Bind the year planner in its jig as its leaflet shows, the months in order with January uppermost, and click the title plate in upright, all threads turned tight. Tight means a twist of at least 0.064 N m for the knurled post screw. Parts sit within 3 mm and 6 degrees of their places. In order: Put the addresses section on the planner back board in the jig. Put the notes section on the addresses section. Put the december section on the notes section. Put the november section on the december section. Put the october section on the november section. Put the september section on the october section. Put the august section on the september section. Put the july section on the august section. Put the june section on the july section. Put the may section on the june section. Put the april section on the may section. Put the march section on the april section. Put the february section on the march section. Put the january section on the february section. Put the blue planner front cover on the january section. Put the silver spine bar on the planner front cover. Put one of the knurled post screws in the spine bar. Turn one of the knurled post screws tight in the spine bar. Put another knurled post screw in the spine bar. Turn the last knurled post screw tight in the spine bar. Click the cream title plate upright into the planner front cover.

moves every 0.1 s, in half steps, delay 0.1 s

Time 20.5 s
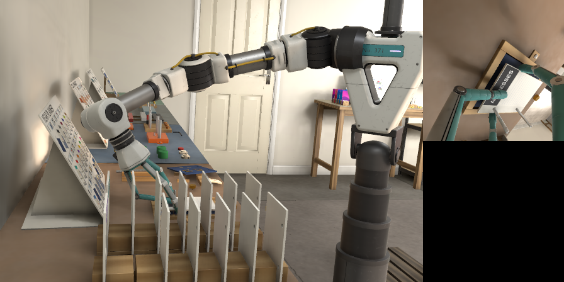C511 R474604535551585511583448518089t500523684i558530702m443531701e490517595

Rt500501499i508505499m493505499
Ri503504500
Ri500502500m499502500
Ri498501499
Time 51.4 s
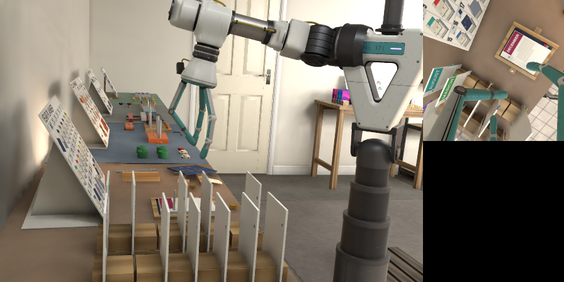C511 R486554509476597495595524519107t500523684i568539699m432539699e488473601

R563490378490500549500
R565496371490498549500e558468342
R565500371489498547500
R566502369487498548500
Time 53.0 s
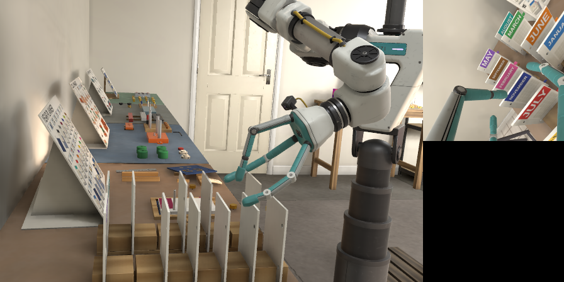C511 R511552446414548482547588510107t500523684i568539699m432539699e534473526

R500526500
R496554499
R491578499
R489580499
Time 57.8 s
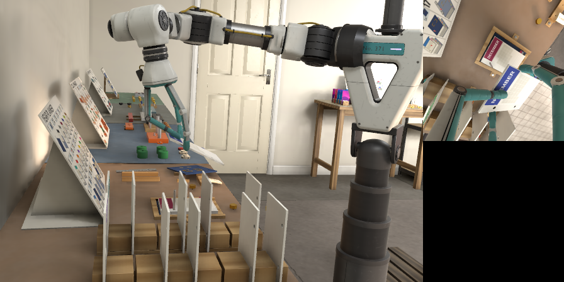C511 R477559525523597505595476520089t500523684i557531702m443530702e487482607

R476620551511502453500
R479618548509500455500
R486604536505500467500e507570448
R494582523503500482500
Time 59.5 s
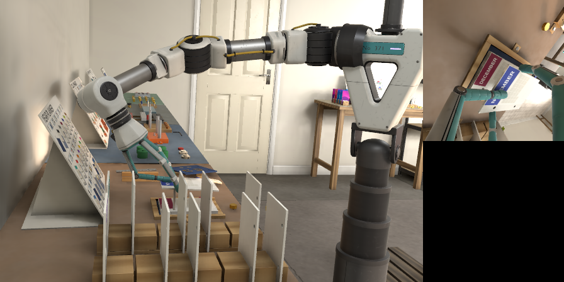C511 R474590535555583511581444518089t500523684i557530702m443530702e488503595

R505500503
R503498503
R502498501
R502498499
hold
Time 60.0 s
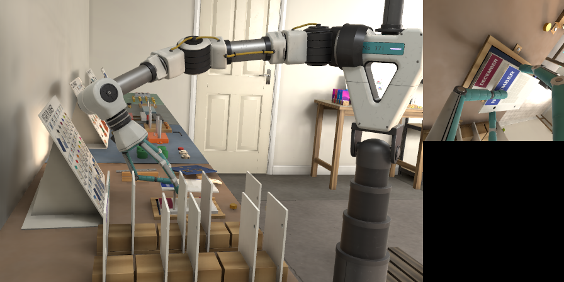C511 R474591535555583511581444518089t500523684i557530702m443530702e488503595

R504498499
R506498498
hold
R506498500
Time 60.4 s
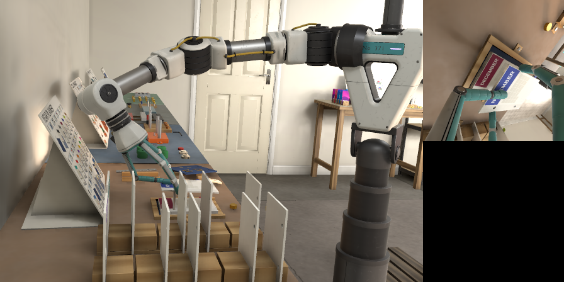C511 R474591535555583511581444518089t500523684i557530702m443530702e488503594

R507498502
R505498503
R503500503
R503502503
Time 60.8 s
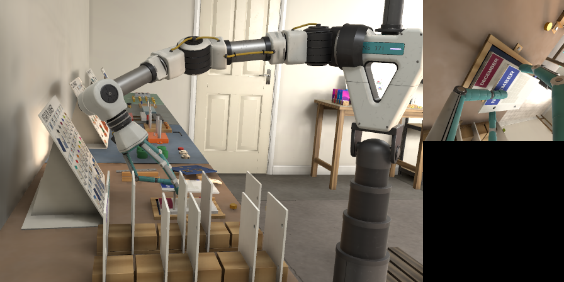C511 R474592535555583511581444518088t500523684i557530702m444530702e488503595

hold
hold
hold
R504504501
R504510501
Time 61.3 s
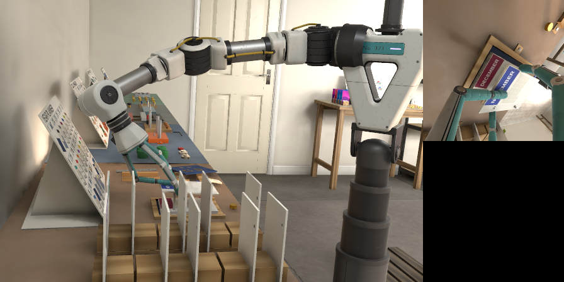C511 R474592535555583511581444518088t500523684i557530702m444530702e488504595

R504516501
R504518501
R504518501
R504518501
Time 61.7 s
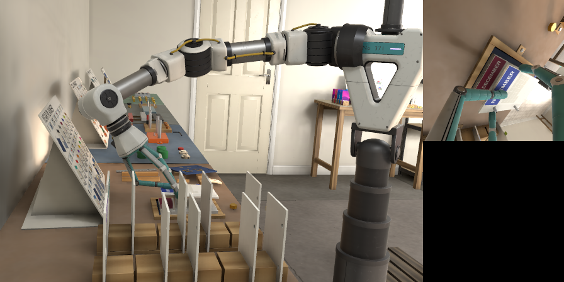C511 R474595535555583511581444518088t500523684i557530702m444530702e488505594

R502520501
R502520501
R504520501
R504518501
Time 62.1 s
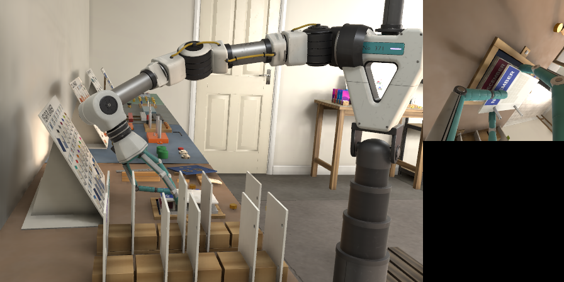C511 R474599535555583511581444518088t500523684i557530702m444530702e489507592

R504518501
R504518501
R504512501
hold
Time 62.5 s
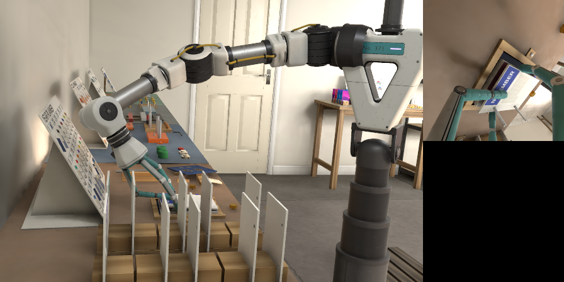C511 R474602535555583511581444518088t500523684i557530702m444530702e489509591

hold
hold
Ri507504500m493504500
Ri511506499m489506499
hold
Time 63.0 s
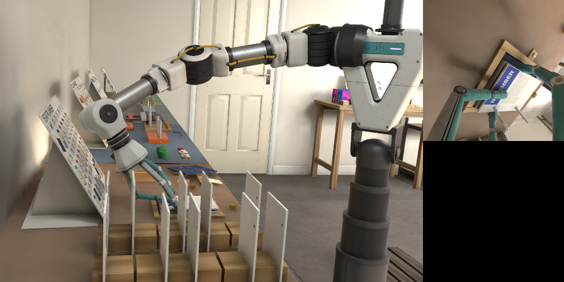C511 R474603535555583511581444518089t500523684i558530702m443530702e490510591

Ri510507498m491506498
Ri503504499m497504499
Ri500502499m499503499
Rm501501499
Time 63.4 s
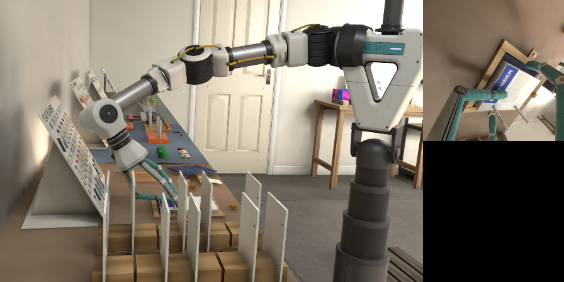C511 R474603535555583511581444518109t500523684i571539700m431538701e490510591

hold
hold
Ri499501500
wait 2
R502456501
R506414500501500502500
R515378493497500511500
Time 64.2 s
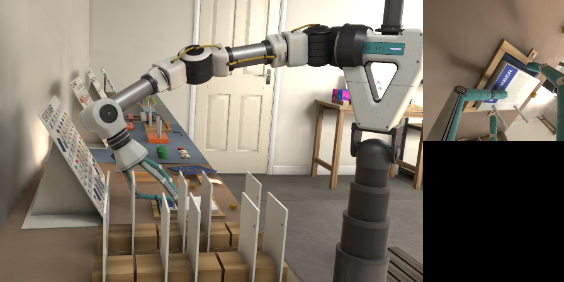C511 R474602535555583511581444518107t500523684i568539700m432539700e489509591

R529370487496500522500
R542380479494500533500
R553396473491500540500e493422565
R557408468491500545500e497432553
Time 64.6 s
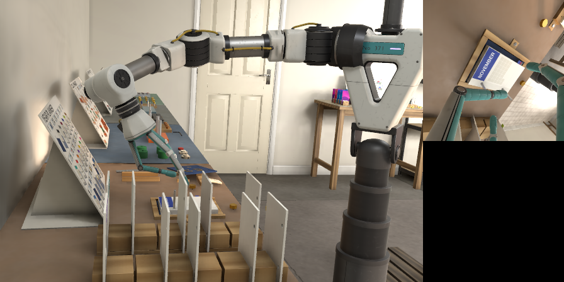C511 R477583533545589509587454519107t500523684i568539700m432539700e487497602

R561416467489500545500
R563420466489500545500
R563424468489500547500
R565428465489500547500
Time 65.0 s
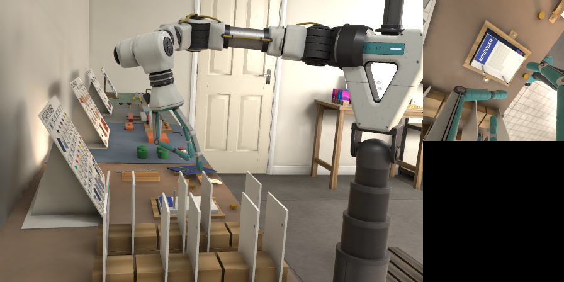C511 R484570527521598504596479521107t500523684i568539700m432539700e487486611

R566434463491500547500
R567444460491500547500
R567452459491500547500
R571462457489500547500
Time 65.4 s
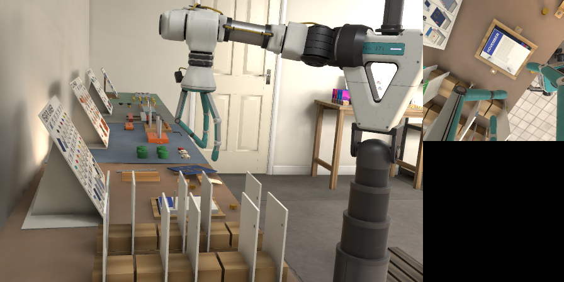C511 R493559520493600498598507521107t500523684i568539700m432539700e487478609

R572470455489500547500e514452423
R573480452489500547500
R573486450489500547500
R574492448489500547500
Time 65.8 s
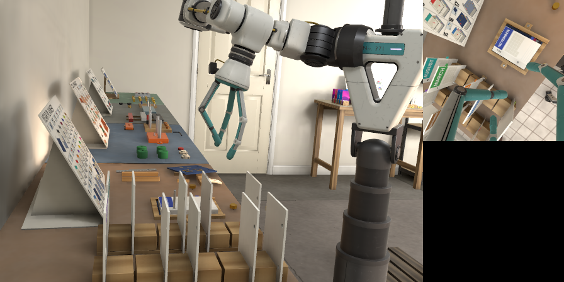C511 R502554513466594493592534520107t500523684i568539700m432539700e489471596

R576498447489500547500
R576502447490500549500
R576502447490500549500e574484345
R578504447489500547500e595486341
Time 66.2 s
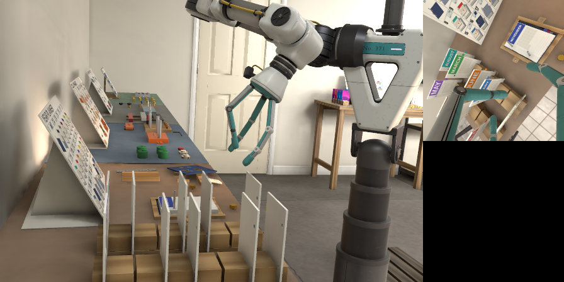C511 R512552503442581488579559517107t500523684i568539700m432539700e497465573

R578504447489500547500e617478343
R576508447489500547500e635482348
R570506449489500547500e644486362
R552504465492498534500e611494405
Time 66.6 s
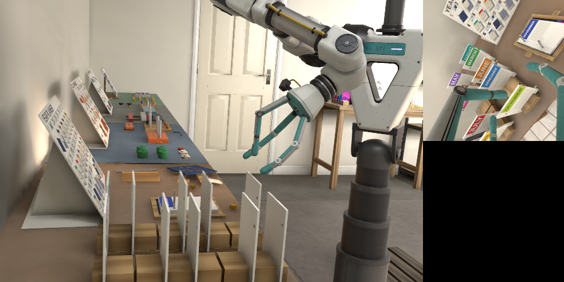C511 R523552494422561484560579513107t500523684i568539700m432539700e515462545

R530500482e559494455
hold
hold
hold
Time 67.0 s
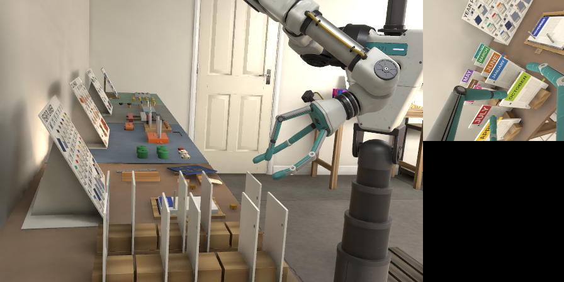C511 R529552489414548482547588510107t500523684i568539700m432539700e529461533

hold
R500526500
R495554497502502499500
R491576497
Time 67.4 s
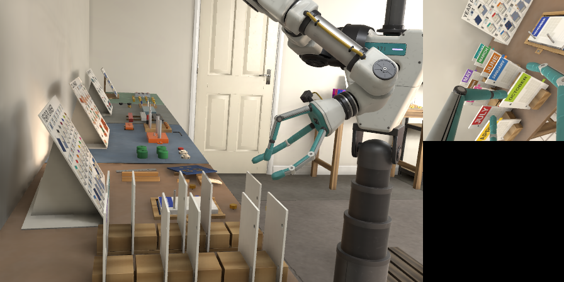C511 R529553489414548481547587510107t500523684i568539700m432539700e529461533

R488580495
R482566497
R478546496
R480526498
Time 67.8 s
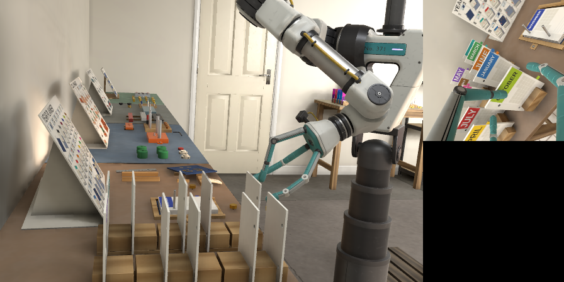C511 R526566489414549483548587510107t500523684i568539700m432539700e529471530

hold
hold
hold
hold
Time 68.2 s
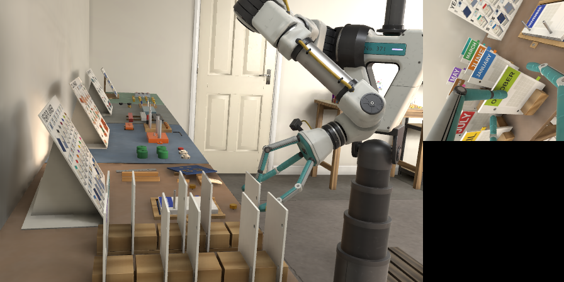C511 R524569488414549483548587510107t500523684i568539700m432539700e528473530

Ri490494502m511494502
hold
Ri490494502m511494502
Ri490494501m511494501
Ri489494501m511494501
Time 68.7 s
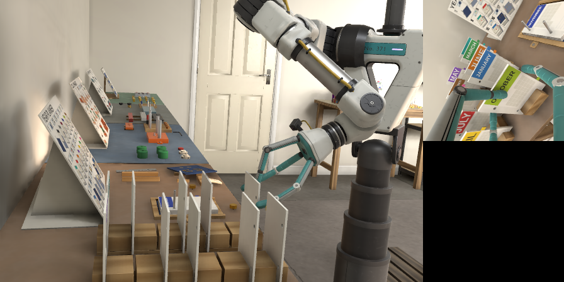C511 R524569488415549483548587510092t500523684i558534702m442533701e528473530

hold
Rm510497501
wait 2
R502468499
R502438499e496454516
R502398499e492424530
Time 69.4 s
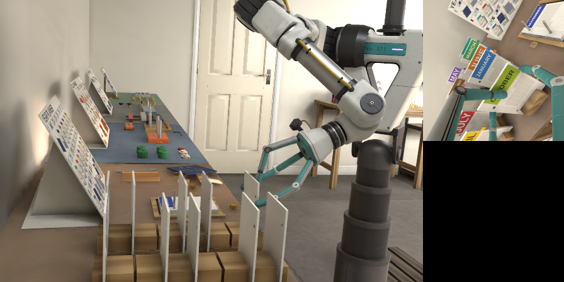C511 R524568488415549483548587510089t500523684i557531702m444531702e528472531

R504372501e491410540
R504354501500502500500e489402552
R501348502e497390559
R488358510501502491500e491386578
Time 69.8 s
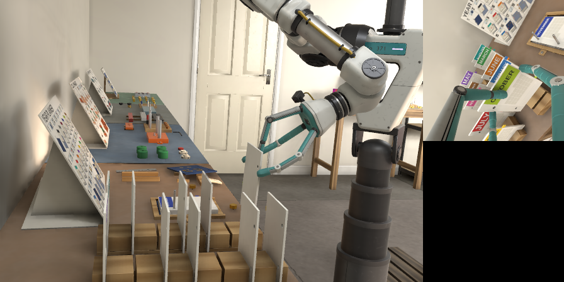C511 R524550488415549483548587510089t500523684i557530702m444531702e526458537

R477378520503500482500e468400600
R460422533505500469500e432440619
R448466541509500460500e411480626
R438496544509500455500e395520628
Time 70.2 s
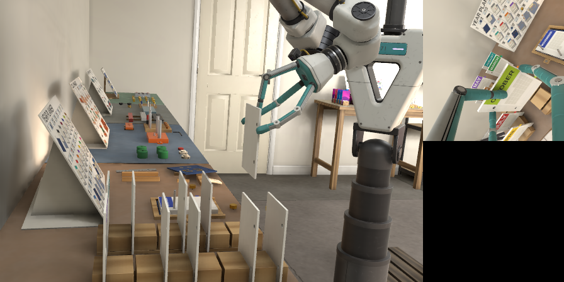C511 R520530491419556484555583511089t500523684i557530702m444530702e522442552

R437510547509500453500e395544628
R437516549509500453500
R439518548509500453500
R439522548511500453500
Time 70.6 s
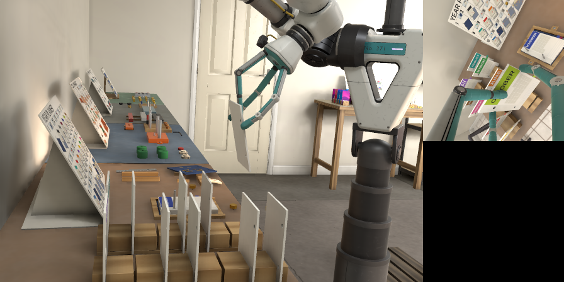C511 R511532499437577487575564515089t500523684i557530702m444530702e505446573

R439522548511500453500
R437524549509500453500
R437526549509500453500
R440532550509500453500
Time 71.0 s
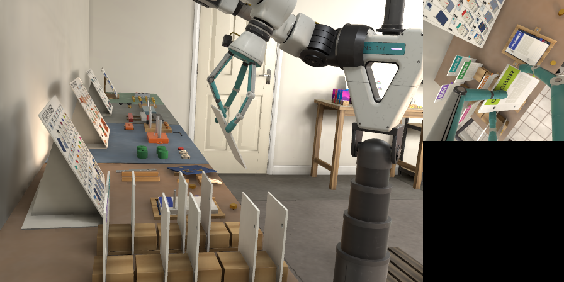C511 R502537507460591492590541519089t500523684i557530702m444530702e495456592

R441538547509500453500
R441546547509500453500e480560558
R441554547509500453500e485554546
R443564547509500453500
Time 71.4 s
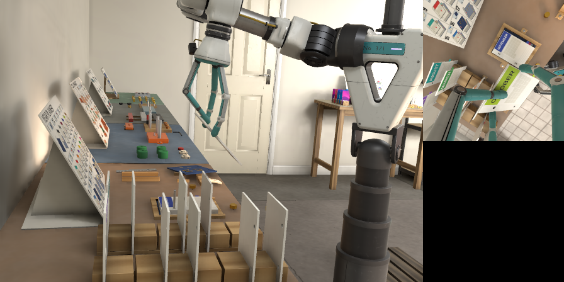C511 R493544515486599498597514520088t500523684i557530702m444530702e490466605

R445574546509502453500
R445584544509502453500
R445594544509500453500
R447600546509500453500
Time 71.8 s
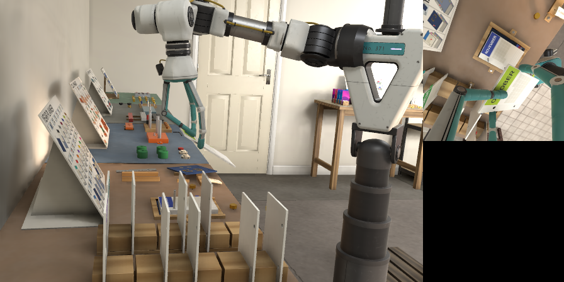C511 R485556523514599503597486520088t500523684i557530702m444530702e488475609

R449604545509500455500
R451604544509500455500
R456602541508500458500
R470592532507500469500
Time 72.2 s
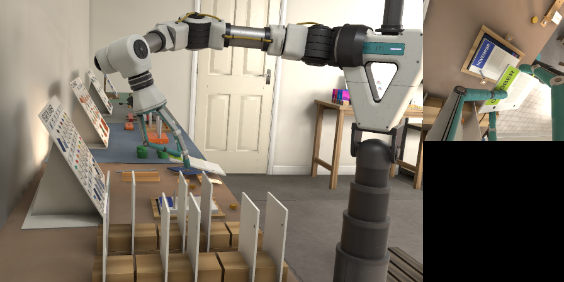C511 R477573531540591509589459518088t500523684i557530702m444530702e487487604

R485576519503500482500
R497548509
hold
hold
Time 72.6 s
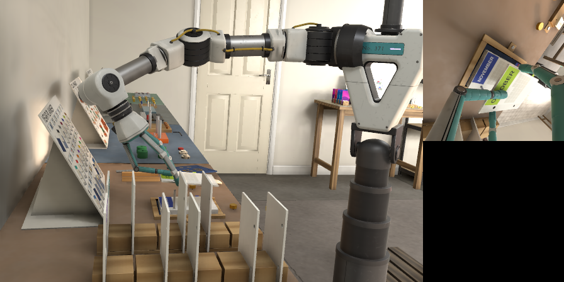C511 R474587535554584511582445517088t500523684i557530702m444530702e487498596

hold
hold
hold
R506506498503498495500
R507514496502498493500
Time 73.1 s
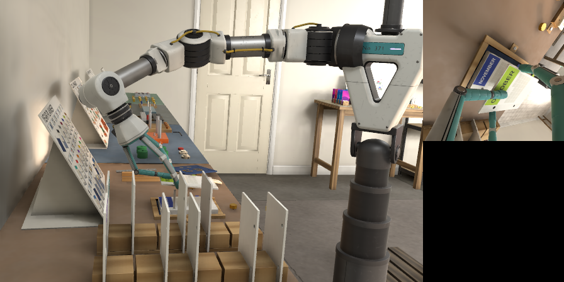C511 R474588535553584511582446517088t500523684i557530702m444530702e487498596

R507518496502498493500
R506516500
hold
hold
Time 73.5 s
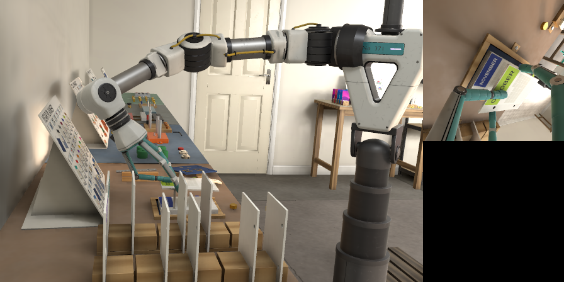C511 R474590535556582512580443517088t500523684i557530702m444530702e488501592

R502500501
R501498502
hold
R502498499
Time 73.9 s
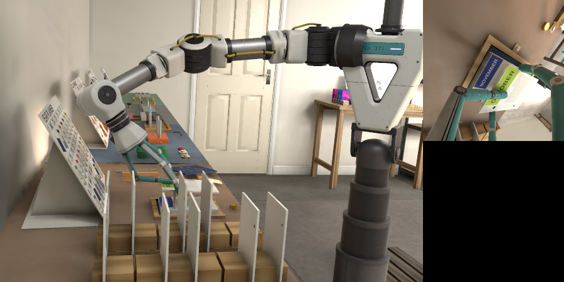C511 R474591535556582512580443517088t500523684i557530702m444530702e488502592

R504498499
hold
R506498498
R506498500
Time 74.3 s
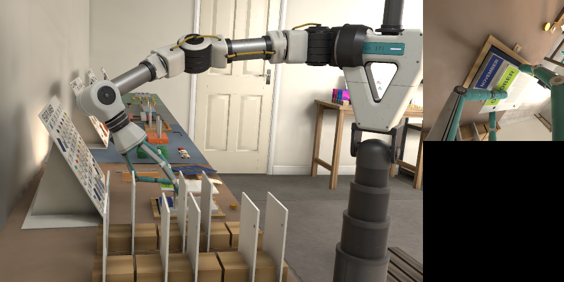C511 R474592535556582512580443517088t500523684i557530702m444530702e488502592

R507498502
hold
R505498503
R503500503
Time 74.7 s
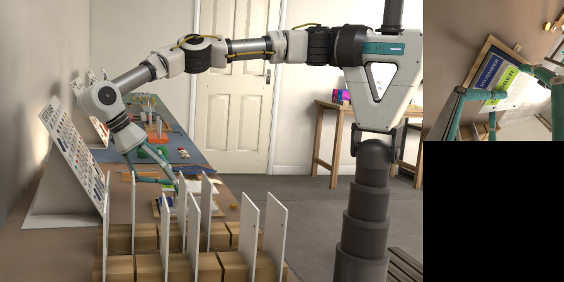C511 R474592535556582512580443517088t500523684i557529702m444530702e488502592

R502502501
R502500501
hold
hold
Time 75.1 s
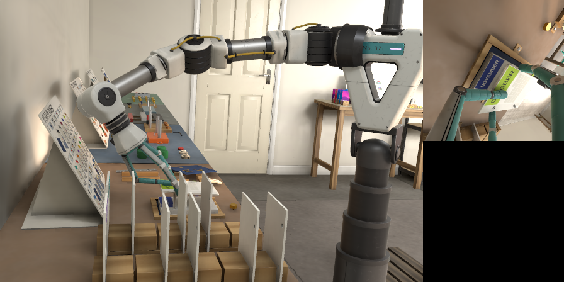C511 R474592535556582512580443517088t500523684i557529702m444530702e488502592

R505504503
R505512503
R505518503
R504520501
R504520501
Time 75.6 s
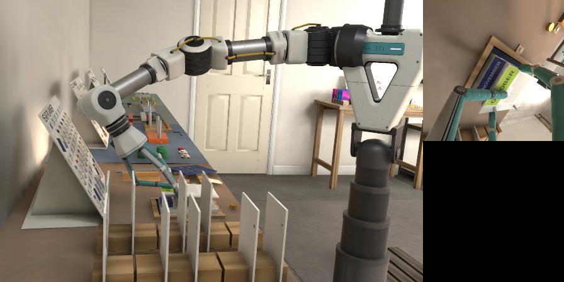C511 R474595535556582512580443517088t500523684i557529702m444530702e488503591

R504520501
R504520501
R505522503
R504522501
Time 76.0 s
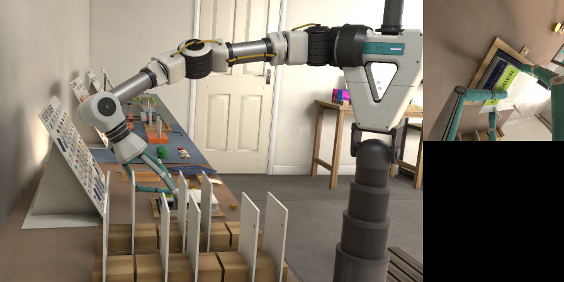C511 R475599535556582512580442517088t500523684i557529702m444529702e489506590

R502518501
R504512501
hold
hold
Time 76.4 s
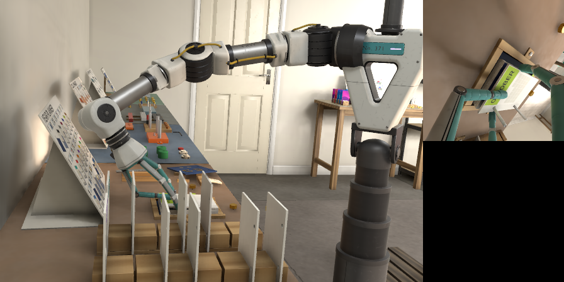C511 R475602535556582512580442517088t500523684i557529702m444529702e490508589

hold
Ri507504500m493504500
Ri511506499m489506499
Ri511506498
Ri510507498m490507498
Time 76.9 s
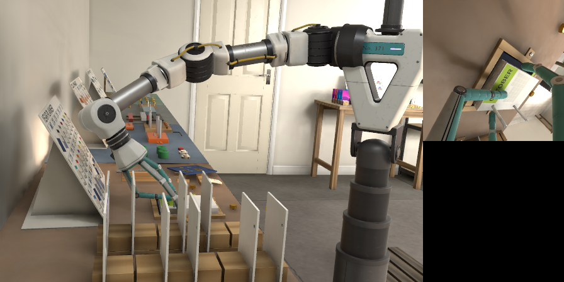C511 R475602535556582512580442517100t500523684i565534702m436534702e490508589

Ri503504499m496504499
Ri500503499m499503499
Ri498501499m502501499
Ri498500499
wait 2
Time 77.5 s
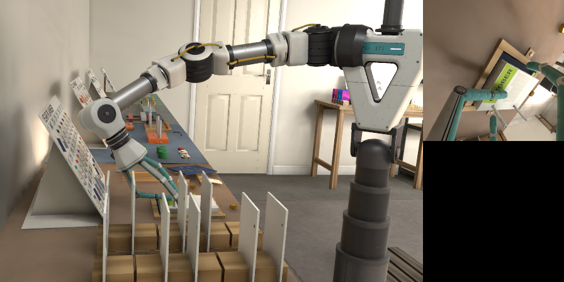C511 R475602535556582512580443517107t500523684i568539700m432539700e490508589

hold
R502456501i500501500
R504414499501500502500e491448517
R503380489498500513500
R504372478495500525500
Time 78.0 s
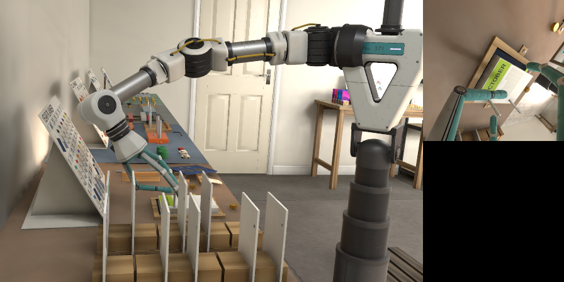C511 R474595534555582512580443517107t500523684i568539700m432539700e489505591

R506382467492500536500
R507398462490500543500
R508410458489500545500
R508416458489500547500
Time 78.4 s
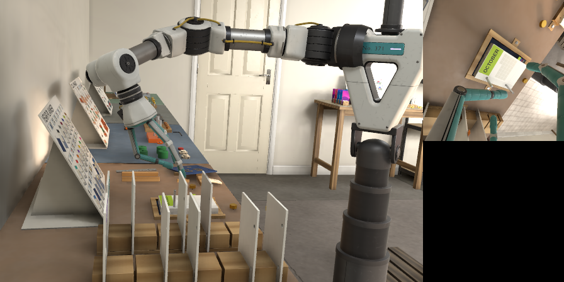C511 R474577529537592509590462519107t500523684i568539700m432539700e487489599

R509420455489500547500
R511424453489500547500
R513428448489500547500
R515434441489500547500
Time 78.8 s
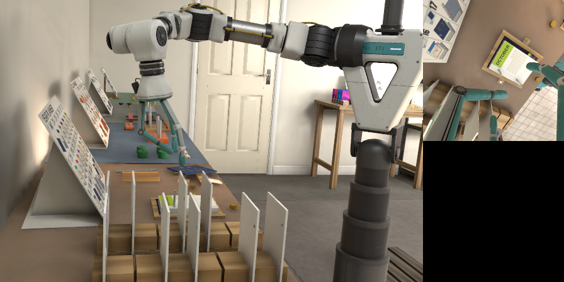C511 R473565521511599503597489521107t500523684i568539700m432539700e487479604

R519440433489500547500
R523450424490498549500e514448452
R527462410490500549500
R530472394490500549500
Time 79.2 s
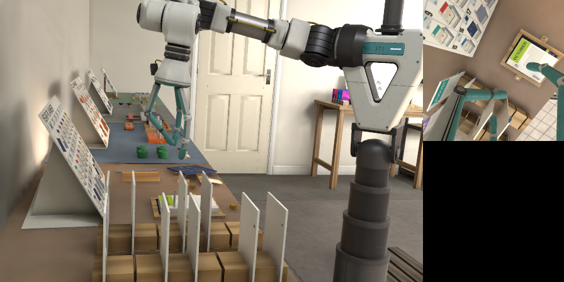C511 R473556509483599497596517521107t500523684i568539700m432539700e489471601

R533482381489500547500
R536492372489498547500
R537498369489498547500
R539500367487500548500e564484355
